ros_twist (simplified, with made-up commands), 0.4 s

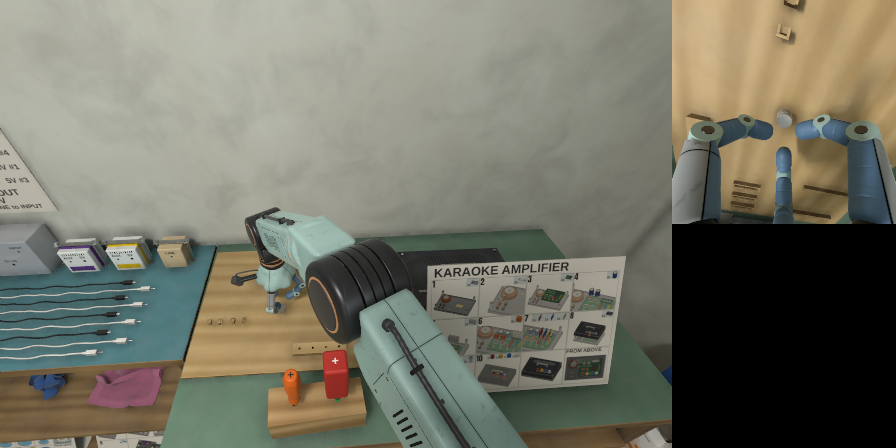R 570 344 53, -1 0 -100, 98 -19 0, 28, tips 0 -22 132, 19 11 133, -19 11 133. Base. Camera 54 208 762, 75 -1 -66, -2 -100 0

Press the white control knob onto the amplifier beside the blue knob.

twist: {linear: {x: 0.000, y: 0.003, z: -0.060}, angular: {x: 0.00, y: 0.00, z: 0.00}}
gripper: {position: 0.028}
thumb: {thumb_x: 0.000, thumb_y: 0.000, thumb_z: 0.000}
index: {index_x: 0.000, index_y: 0.000, index_z: 0.000}
middle: {middle_x: 0.000, middle_y: 0.000, middle_z: 0.000}
cmd_vel: {linear: {x: 0.000, y: 0.000}, angular: {z: 0.000}}
